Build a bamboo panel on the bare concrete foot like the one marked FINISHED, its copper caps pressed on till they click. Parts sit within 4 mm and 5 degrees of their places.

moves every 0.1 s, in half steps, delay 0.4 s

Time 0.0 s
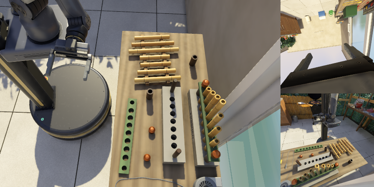C564 R441657343492506401599512493110e429571409

hold
B499497500
B496490500
B492480500
B488470500
B484461500
B481454500
B478447500
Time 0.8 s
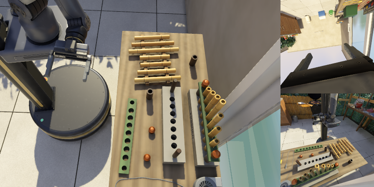C564 R440657340492506401599512493110e429571407

B477443500
B475439501
B475438501
B475437500
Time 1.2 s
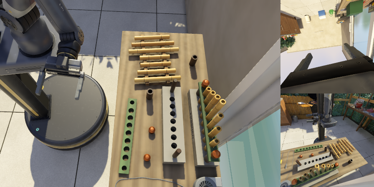C564 R435657321492507401599512493110e425571391

B476439500
B477443500
B478447500
B481453500
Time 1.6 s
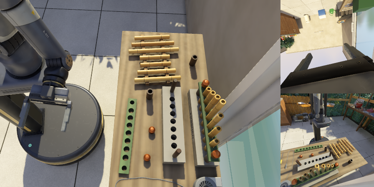C564 R428657294492507401599512493110e418571364

B484462500
B488470500
B492479500
B496490500
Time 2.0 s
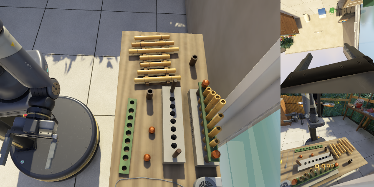C564 R422657268492507401599512493110e412571337

hold
hold
hold
hold
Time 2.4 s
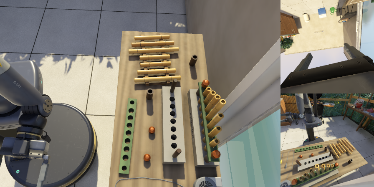C564 R419657256492507401599512493110e408571323

hold
R500510500e500512500
R500528500e500528500
R500542500e503542499
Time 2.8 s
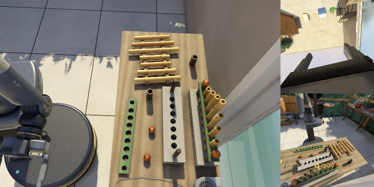C564 R419657256492507401599512493110e408571323

R500550500e508548496
R500550500e508548496
R500542500e500544500
R498528499e485532507
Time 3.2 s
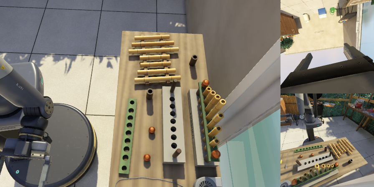C564 R419662256492507401599512493110e408574322

hold
hold
hold
hold
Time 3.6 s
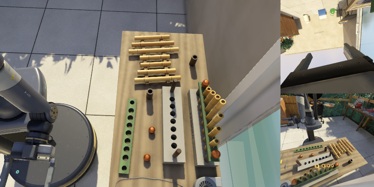C564 R419671256492506400599512493110e410584322

hold
R493518508509506499500
R486536516518512496497
R484548526525518494500
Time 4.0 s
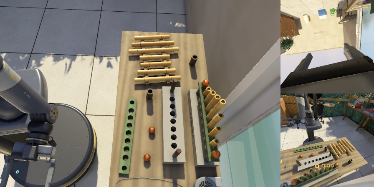C564 R419672256492507401599512493110e408586323

R482556532530520494500
R486560538532520493500
R489562543532520493500
R492562550531518490500
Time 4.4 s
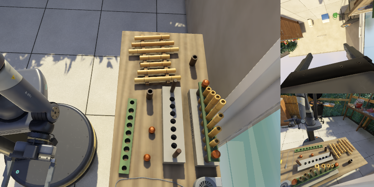C564 R417677259487515402599511488107e408586323

R496558554532518488497
R500556558533518486500
R508554560533516486500
R513554564533516484500
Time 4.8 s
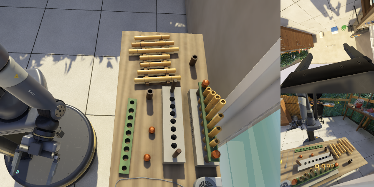C564 R414690267474538411597510476107e410586326

R516552567532516482500
R521548571532516482500
R525544573530514481497
R530540575530514481500
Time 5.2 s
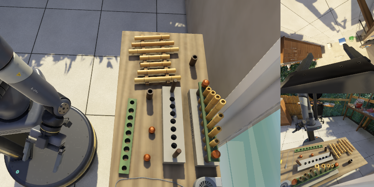C564 R415703280469560427594507466104e411586329

R534536576531516479500
R541532576529516479500
R543528575527514478497
R547524576528514476500
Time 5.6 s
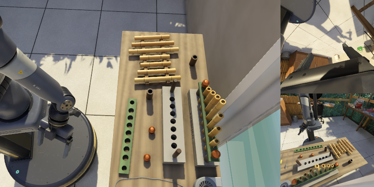C564 R420713296472579446590503457101e412586332

R551518578528516474500
R554514575526516475500
R556510573524514475500
R561504573525516473500
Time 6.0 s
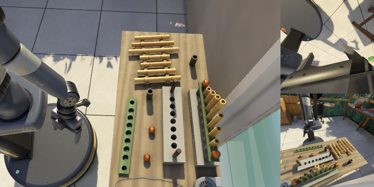C564 R429720312481592466585499447098e412587335

R562500569525518473496
R564496565522518474500
R563492561520518473496
R564486559520518473500
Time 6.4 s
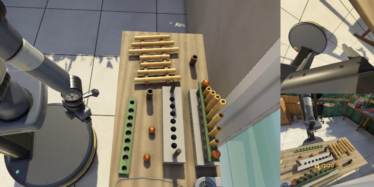C564 R442722329496599486578494437098e413586338

R565482555520520473500
R566478552518522473500
R564476546517522472500
R562474541517522472500
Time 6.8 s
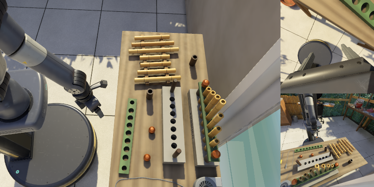C564 R456721343515599500567490426092e413586341

R559470538516524474497
R558468534513526475500
R555466530513528477497
R549466522512526479500
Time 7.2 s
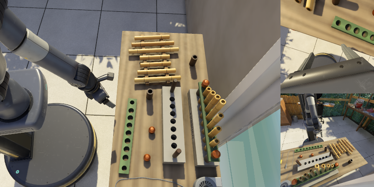C564 R470717354536593509551489415092e412586344

R543468516509526480500
R538468514509528482500
R535468510508532484497
R528470504507534486500
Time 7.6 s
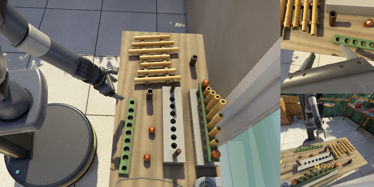C564 R482710360553584509531490406088e412587348

R522474499507536486500
R521484495509536488500
R524500492507536492500
R534522489504528495500
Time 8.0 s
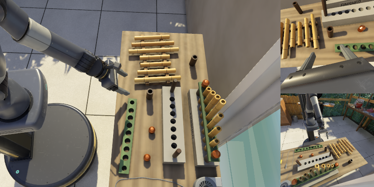C564 R490704363565576501509493401085e412586351

R545540487503518497500
R543542486
R529530491500502500500
R515514495
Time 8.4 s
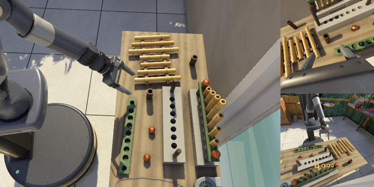C564 R496702362569571487483499402085e413588355

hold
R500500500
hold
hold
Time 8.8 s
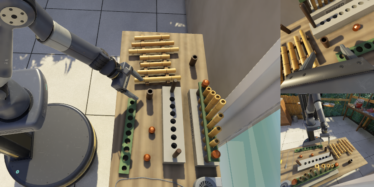C564 R503710360569571483477500403085e423595357

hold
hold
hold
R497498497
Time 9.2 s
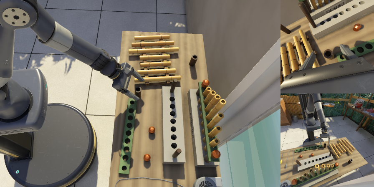C564 R504710360569571484477500403085e424595357

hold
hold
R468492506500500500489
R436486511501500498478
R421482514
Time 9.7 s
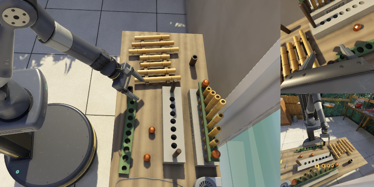C564 R504710359569571484477500403085e424595357

R426486511500500500477
R442490509500500500500
R462494505
R482496502
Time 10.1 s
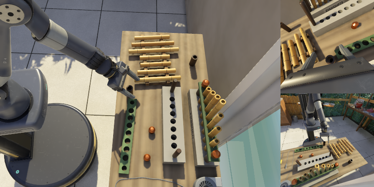C564 R497709361569571484477500403075e420593358

R494498500
hold
hold
hold
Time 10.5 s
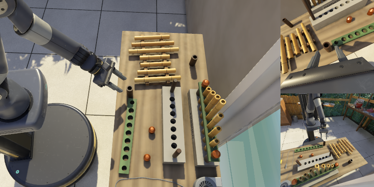C564 R485707363569570484477500403052e413589359

R517518493500500500497
R536536489500498500494
R542542490
R535536491500500500497
R525526494
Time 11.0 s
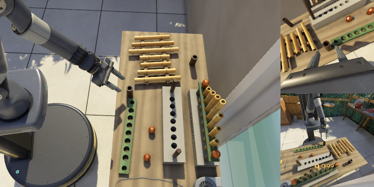C564 R484706363569570484477500403052e412588359

R517516495
R506508496
hold
hold
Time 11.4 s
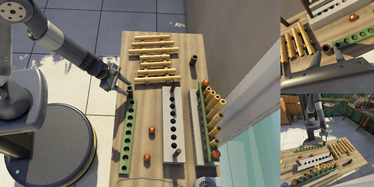C564 R492715361569571484478500402043e423595360

R498498499500500500460
R500498500500500500460
R500498500500500500460
R498500499500500500467
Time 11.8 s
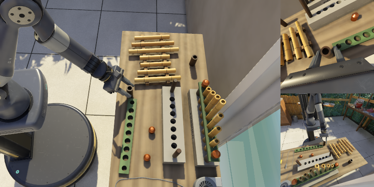C564 R494717361569570484478500403043e426597360

hold
hold
R499500497
hold
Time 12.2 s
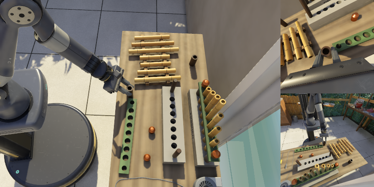C564 R494717361569570484478500403027e426597360

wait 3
R504472499
R511446498
R522436497500502500500
R530438498500504500500
R540440500501504498500
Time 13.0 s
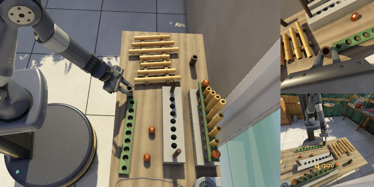C564 R494717361569570484478500403027e426597360

R547442498501506498500
R554442496500506500500
R561440495500506500500
R572438496500508500500
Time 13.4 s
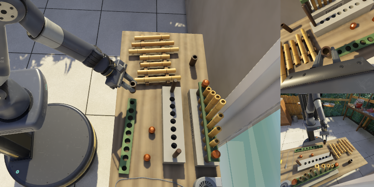C564 R498705361569571483476500403027e418591357

R582436496500510500500
R586442497500510500500
R589450496501508498500
R585464494501508498500
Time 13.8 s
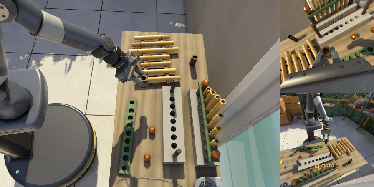C564 R510692360568570480472500404027e416589355

R574478495500508500500
R550498497
R526510499499502497500
R509508499
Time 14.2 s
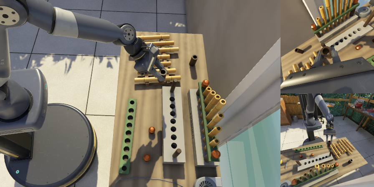C564 R529680359567570475465500406027e422593355

hold
hold
hold
hold
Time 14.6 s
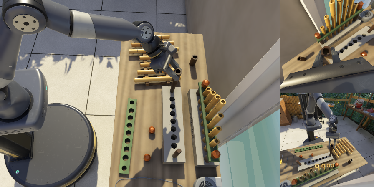C564 R541679359566570473461500408027e430599356

R498504499502502501500
R497512501
R499516502
R498518499
R499532497
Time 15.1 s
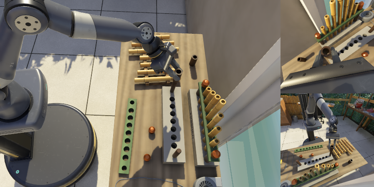C564 R541679359566570472461500408027e430600356

R497548497
R498562499
R496566499
R498562499
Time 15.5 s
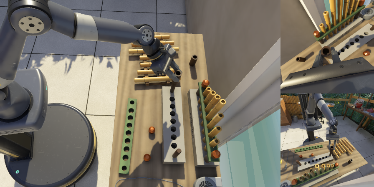C564 R541683359566570472460501408027e431601357

R498556499
R497540497
R497524497
R496512499
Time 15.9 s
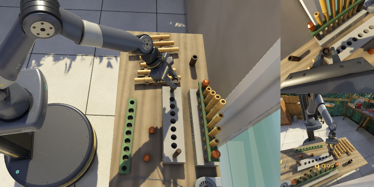C564 R541697359566570472460501408027e436606358

hold
R499498497
hold
hold
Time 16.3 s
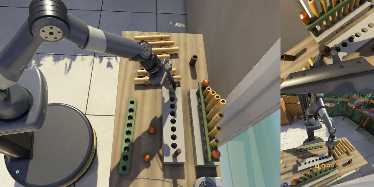C564 R541705359566570473461501408027e440610359

hold
R499498497500500500517
hold
R498498499
hold
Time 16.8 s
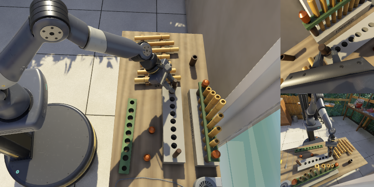C564 R541705359566570472461501408027e440611359

hold
hold
R481478506
R460458515
